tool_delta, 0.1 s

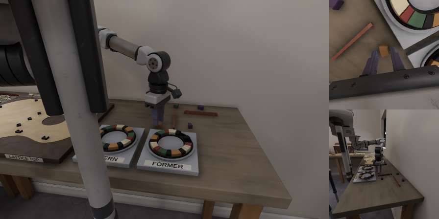R -18 328 580, 0 100 0, -48 0 -88, 29. Base. Camera 1220, 1 44 90, 100 -2 0

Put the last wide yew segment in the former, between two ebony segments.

R499500509500500500471 B500500500
